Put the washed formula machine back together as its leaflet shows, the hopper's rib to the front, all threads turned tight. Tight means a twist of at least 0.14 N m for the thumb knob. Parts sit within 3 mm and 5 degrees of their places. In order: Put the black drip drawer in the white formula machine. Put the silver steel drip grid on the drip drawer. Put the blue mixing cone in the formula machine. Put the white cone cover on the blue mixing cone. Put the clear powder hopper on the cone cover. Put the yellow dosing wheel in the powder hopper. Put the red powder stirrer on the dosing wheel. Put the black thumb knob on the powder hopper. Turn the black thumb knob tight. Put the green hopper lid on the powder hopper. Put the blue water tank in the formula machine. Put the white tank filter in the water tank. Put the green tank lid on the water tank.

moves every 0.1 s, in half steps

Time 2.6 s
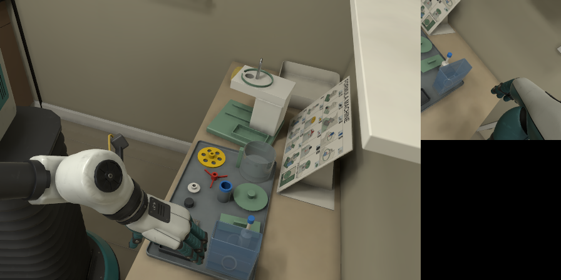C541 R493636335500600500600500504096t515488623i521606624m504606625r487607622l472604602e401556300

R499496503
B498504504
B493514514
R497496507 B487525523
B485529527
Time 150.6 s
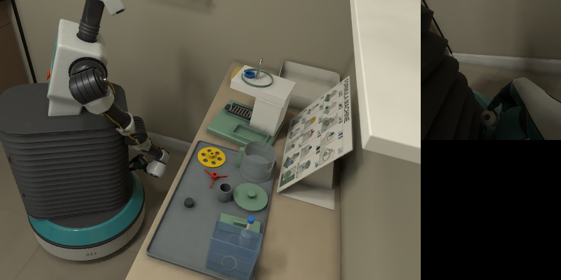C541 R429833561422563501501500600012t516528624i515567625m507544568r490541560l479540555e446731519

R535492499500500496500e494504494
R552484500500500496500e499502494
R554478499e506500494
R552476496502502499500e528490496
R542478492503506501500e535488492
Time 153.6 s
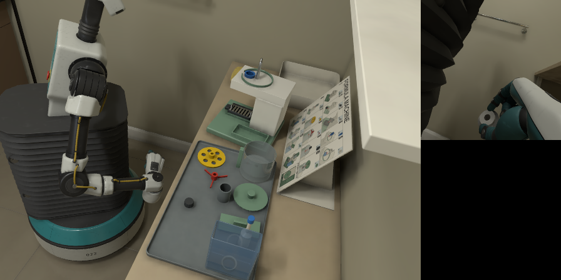C541 R460774527477557579514422560012t516528624i515567625m507544567r490541560l479540554e404732450

R507398557515492472500
R508398554515494472500
R508398551518494472500
R509398549518496472500
R509396549520498471500
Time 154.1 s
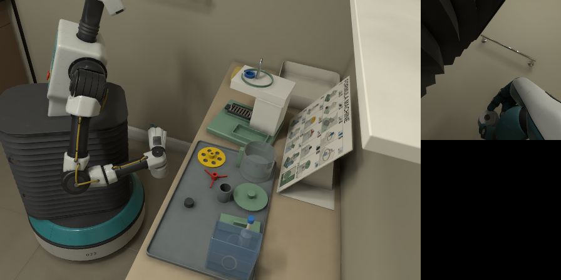C541 R463748541486550586489413549012t516528624i515567625m507544567r490541560l479540554e405735455

R510396546520500471500
R510398543520500471500
R513394539520500471500
R516392537520502468500
R521394534520504468500
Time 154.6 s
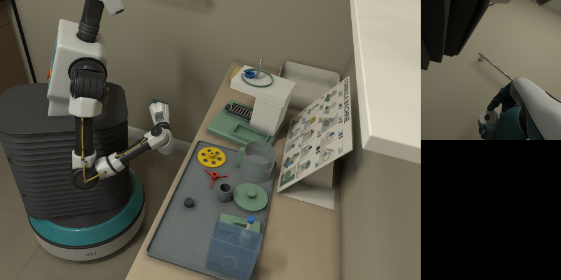C541 R467720552498536593465412533012t516528624i515567625m507544567r490541560l479540554e411739465

R524394530520506468500
R530396526518510468500
R540400520514512465500
R555408513508516467500t499505499i501495499
R570418506503520467500
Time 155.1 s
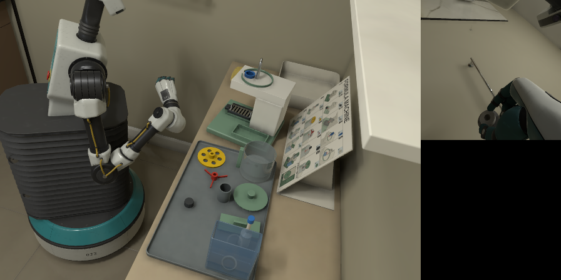C541 R478694558515522596443422526012t515528624i515567625m507544567r490541560l479540554e427741474

R581432497496526472500
R588448490492530476500
R589460480489532479500
R587472474486532481500
R585482466483532485500
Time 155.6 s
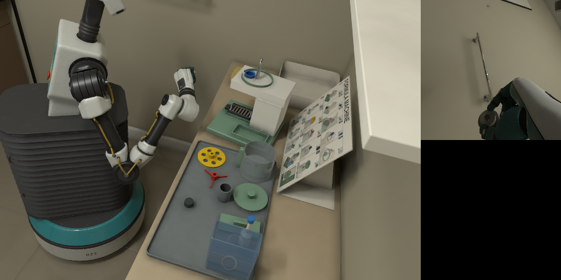C541 R502681554543522587436439547012t514528624i515567625m507544567r490541560l479540554e447735470

R579490460483534487500
R571496456481534488500t501505499
R566502452480534491500
R559510447479534492500
R552516444479534492500
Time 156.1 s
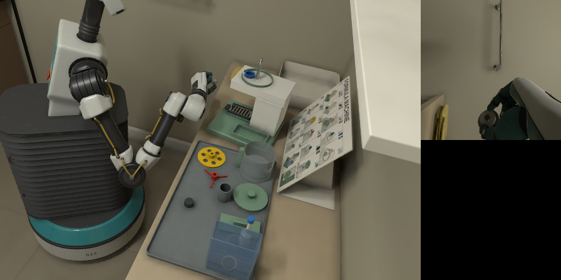C541 R523682541569531566450455574012t515528624i515567625m507544567r490541560l479540554e454729460

R542518443477532493500
R537522439476532496500
R532524438476532496500
R525524437476532496500
R519524439476530496500
